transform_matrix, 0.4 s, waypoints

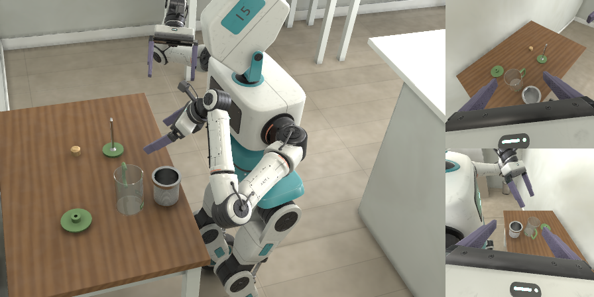R 242 -192 1190, 39 76 -53, 90 -43 6, 128. L 375 14 1136, 44 -51 -74, -74 -67 2, 128. Base. Camera 892 1199 2244, -40 -63 -66, -88 47 8
right matrix: 0.179 0.903 0.391 0.242 0.498 -0.425 0.755 -0.192 0.848 0.060 -0.526 1.190; gripper: 0.128
left matrix: 0.504 -0.742 0.442 0.375 -0.536 -0.670 -0.514 0.014 0.677 0.022 -0.735 1.136; gripper: 0.128
base: 0.000 0.000 0.000

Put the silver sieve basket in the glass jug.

right matrix: 0.178 0.903 0.390 0.241 0.498 -0.425 0.756 -0.192 0.849 0.060 -0.526 1.191
left matrix: 0.717 -0.659 0.230 0.326 -0.627 -0.753 -0.200 0.005 0.305 -0.001 -0.952 0.981
